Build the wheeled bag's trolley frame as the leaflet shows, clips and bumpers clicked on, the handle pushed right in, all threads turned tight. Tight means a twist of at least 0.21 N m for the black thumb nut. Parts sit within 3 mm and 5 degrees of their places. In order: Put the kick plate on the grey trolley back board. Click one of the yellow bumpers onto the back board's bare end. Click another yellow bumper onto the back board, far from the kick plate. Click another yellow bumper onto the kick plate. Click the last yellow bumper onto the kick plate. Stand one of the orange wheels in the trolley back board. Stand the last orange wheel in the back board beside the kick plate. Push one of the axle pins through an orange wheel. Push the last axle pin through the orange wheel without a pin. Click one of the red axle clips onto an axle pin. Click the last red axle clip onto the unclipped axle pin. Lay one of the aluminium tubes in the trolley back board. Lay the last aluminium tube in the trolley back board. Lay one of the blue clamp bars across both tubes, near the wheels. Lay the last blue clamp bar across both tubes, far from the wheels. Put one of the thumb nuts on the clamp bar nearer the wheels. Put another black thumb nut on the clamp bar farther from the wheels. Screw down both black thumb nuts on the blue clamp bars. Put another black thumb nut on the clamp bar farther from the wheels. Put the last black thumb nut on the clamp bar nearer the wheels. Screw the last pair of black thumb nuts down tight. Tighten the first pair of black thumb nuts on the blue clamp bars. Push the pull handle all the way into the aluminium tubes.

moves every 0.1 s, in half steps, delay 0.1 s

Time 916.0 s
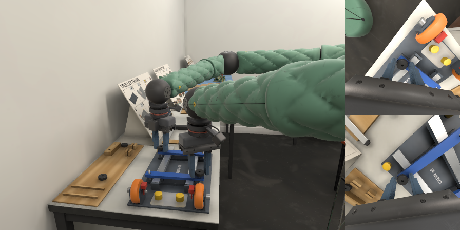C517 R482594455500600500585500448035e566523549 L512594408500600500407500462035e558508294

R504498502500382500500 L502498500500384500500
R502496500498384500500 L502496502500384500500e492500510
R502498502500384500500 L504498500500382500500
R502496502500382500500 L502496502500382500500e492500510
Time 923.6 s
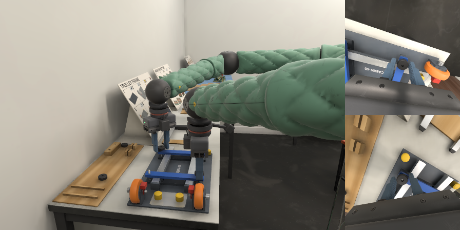C517 R482594455500600500580500560035e566523549 L512594408500600500498500400035e558508294

R502496500500382500500 L502496500500382500500
R502496502498384500500 L502496502500386500500
R504496502498382500500 L504496502500384500500e492504510
R502498502500382500500 L502498502500380500500
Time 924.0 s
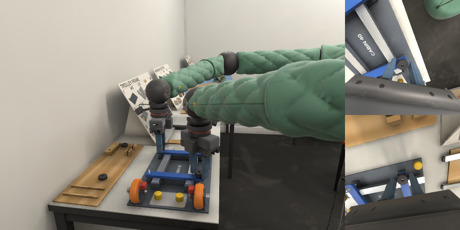C517 R482594455500600500509500600035e566524550 L512594408500600500573500431035e558508294

R502496502500384500500 L502496502500382500500e494502506
R502496502500392500500 L502498500500392500500
R502496502500428500500 L502496500500428500500
hold
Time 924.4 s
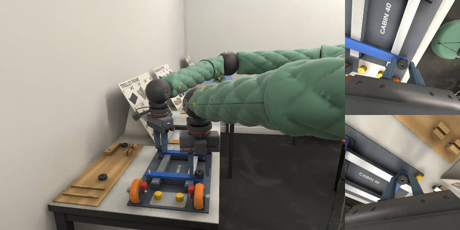C517 R482594455500600500436500577035e566524550 L512594408500600500600500503035e558508294

R502498500500496500500 L502496502
R504498500500500502465 L502496502500500502465
hold
R502496502500500500500
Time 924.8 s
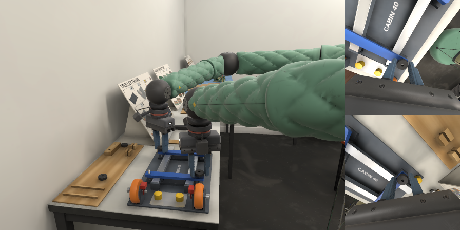C517 R482594455500600500432500574035e566524550 L512594408500600500600500509027e558508294

hold
hold
hold
R502496502500508500500 L502496502500508500500
R502496502500546500500 L502498502500546500500e492502510
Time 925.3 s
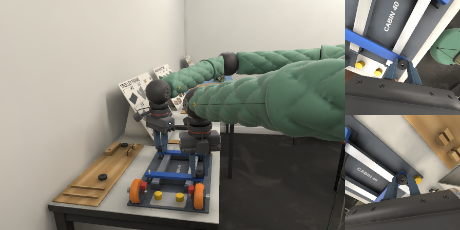C517 R482594455500600500432500574026e566524550 L512594408500600500600500509026e558508294

R502496502500590500500e495504488 L504498502500590500500
R502496502500610500500 L504498502500610500500
R502496502500616500500 L504498502500616500500e492510508
R502496502500618502500 L502498502500618500500
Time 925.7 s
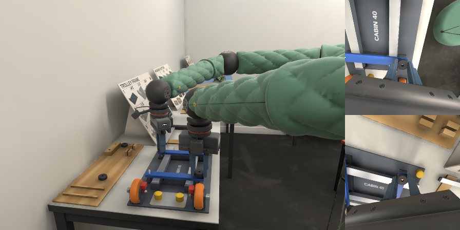C517 R482594455500600500488500599026e566524549 L512594408500600500586500449026e558508294

R502496502500616502500 L502498502500616500500e492508508
R502496502500616500500 L504498502500616500500
R502496502500616500500 L504498502500614500500e492502510
R502496502500618500500 L504498500500618500500
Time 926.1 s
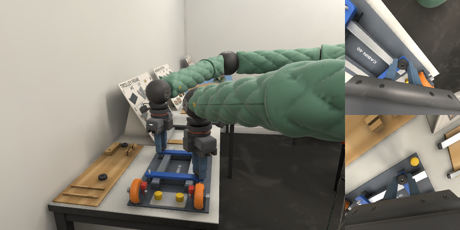C517 R482594455500600500557500582026e566524549 L512594408500600500530500405026e558508294

R502496502500616500500 L502498500500618500500
R502496502500618500500e493504486 L502498500500620502500e494508506
R502496502500618500500 L502498500500616502500
R502496502500616500500 L502498500500614500500
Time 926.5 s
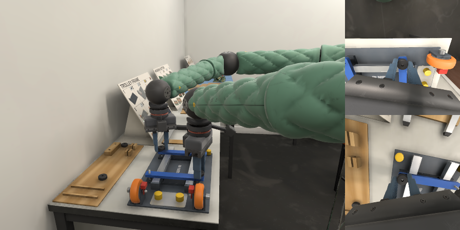C517 R482594455500600500599500512026e566524550 L512594408500600500449500414026e558508294

R502496502500618500500 L502498500500616500500e492506510
R502496502500618500500 L502498500500618500500
R504496502500616500500 L502498502500618500500
R504496502500616500500 L502498500500616500500e492504510
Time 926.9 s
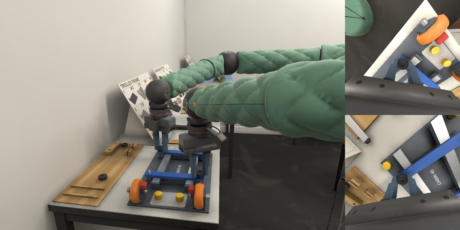C517 R482594455500600500568500427026e566523550 L512594408500600500401500490026e558509294

R504496502500616500500 L502498500500618500500
R502496502500616500500 L502498502500616500500
R502496500500616500500e493504484 L502498502500616500500e492510508
R502496500500620500500 L502498502500618500500
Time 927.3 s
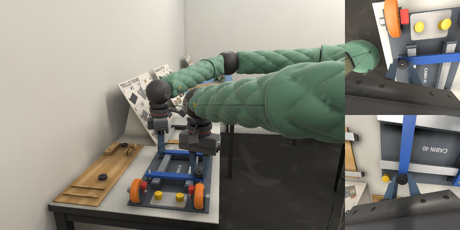C517 R482594455500600500504500400026e566524550 L512594408500600500419500558026e558509294

R502496500500616500500 L502498502500616500500e492502510
R502496500500616500500 L502498502500616500500
R502496500500616500500 L502498502500616500500e494504506
R502496500500618500500 L502498502500618500500
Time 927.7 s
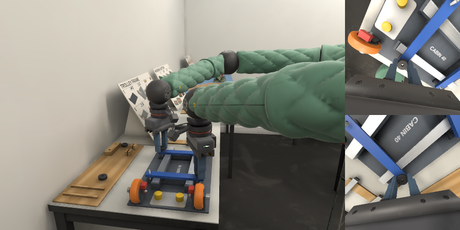C517 R482595455500600500428500431026e566523550 L512594408500600500489500599026e558509294

R502496500500616500500e493502486 L502498502500618500500e492506508
R502496500500616500500 L502498502500616500500
R502496500500610500500 L502498502500610500500e492508508
R504496500500570500500 L502496502500570500500
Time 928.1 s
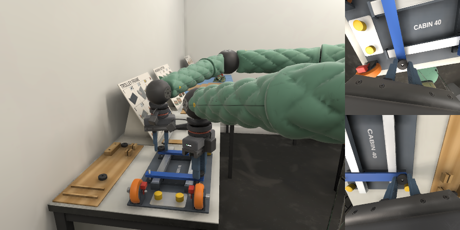C517 R482595455500600500400500507026e566522549 L512594408500600500567500574026e558509294

R502496500500528500500 L502496502500528500500
hold
hold
R504496500500498500510 L504496502500500500510
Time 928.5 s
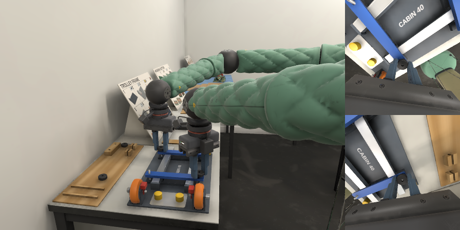C517 R482595455500600500408500538026e566522549 L512594408500600500586500550026e558509294

R504496500500498500509 L504496502500500500509
hold
hold
R502496502500492500500 L502498502500492500500
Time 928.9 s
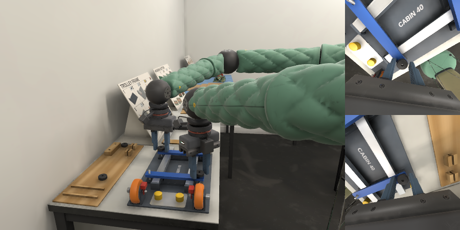C517 R482594455500600500407500538035e566522549 L512594408500600500587500550035e558509294

R502496502500454500500 L502498502500454500500e494502506
R502498502500412500500 L502498502500412500500
R502498502498388500500 L502496502500388502500e494506506
R502496502498382500500 L502496500500382500500e494502508
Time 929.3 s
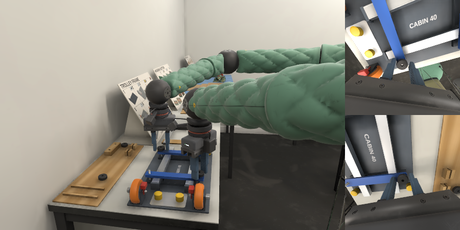C517 R482594455500600500400500498035e566522549 L512594408500600500559500580035e558509294

R502496502500382500500 L502496500500382500500
R504498502500382502500 L502496502500382500500
R502496500500382502500 L502496502498382500500e490506510
R502496502500384500500 L502498502498384500500e491498512
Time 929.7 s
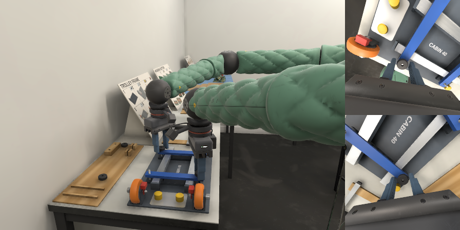C517 R482594455500600500443500418035e566523550 L512594408500600500470500595035e558509294

R502496502500382500500 L502496502500382500500
R502498502498384500500 L502498500500384500500e494508506
R502496500498384500500 L502496500500382500500
R502496500500382500500 L502496502500382500500e492500510
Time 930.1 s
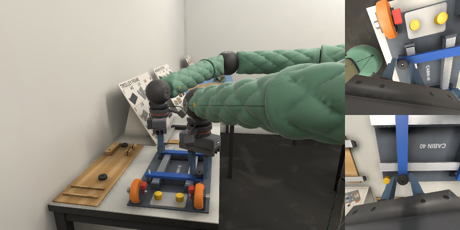C517 R482594455500600500513500401035e566524550 L512594408500600500414500551035e558509294

R504498502500384500500 L504498502500384500500
R502496502500382500500e493506486 L502496502500382500500e492502510
R502496502500382500500 L502498500500382500500
R502496500500384500500 L502496500500384500500e492504510
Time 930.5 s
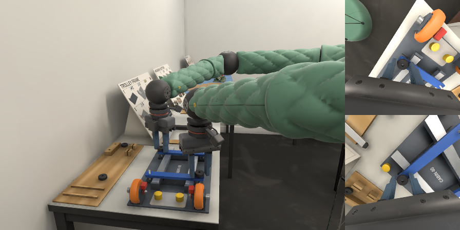C517 R482594455501600500582500442035e566524550 L512594408500600500404500471035e558509294

R502498502498382500500 L504498500500382500500
R502498502498382500500 L502496502500384500500e492500510
R502496502500384500500 L502496502500384500500
R504496500500382500500 L502496502500382500500
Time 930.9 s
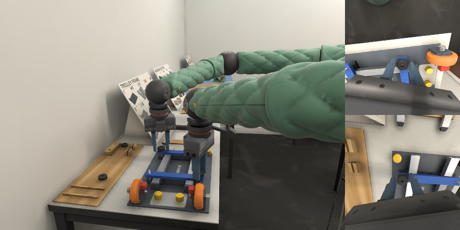C517 R482595455500600500597500523035e566524550 L512594408500600500458500409035e558508294

R504496500500384500500 L504498502500384500500e492508508
R502498502500382500500 L502498502500382500500
R502496502500384500500 L502494502500382500500e492500510
R502498502498382500500 L502498500500382500500
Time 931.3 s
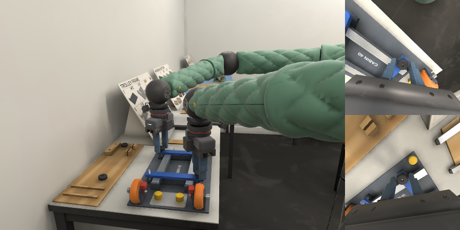C517 R482594455500600501549499587035e566524549 L512594408500600500539500408035e558508294

R502496502498382500500 L502496502500382500500e494504506
R502496502500386500500 L502498502500386500500e492500510
R502496502500384500500 L502496502500384500500
R502496500500388500500 L502496502500388500500
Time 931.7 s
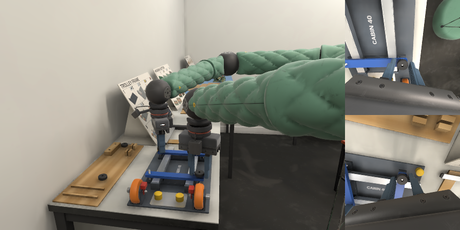C517 R482594455500600500459500591035e566524550 L512594408500600500597500477035e558507295

R502498502500428500500 L502496500500428500500
hold
R504496502500496502500
R504496502500500502465 L504496502500500502465
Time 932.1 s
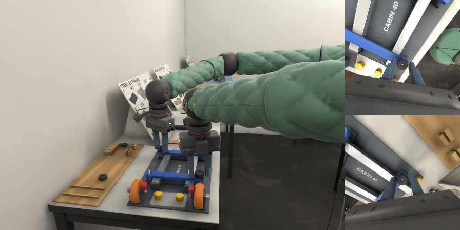C517 R482595455500600500432500574035e566525550 L512594408500600500600499508035e558508294

R502496502500500500500
L502498502500500500500
L502498502
hold
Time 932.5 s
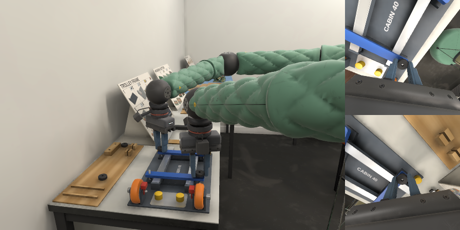C517 R482594455500600500432500573026e566525550 L512594408500600500600500509027e558508294

hold
R502496500500508500500e493502486 L502498502500508500500e492498510
R502496500500546500500e493502486 L502498502500546500500e492498510
R502496502500588500500 L502498502500588500500
R502496502500610500500 L502498502500610500500e492510508
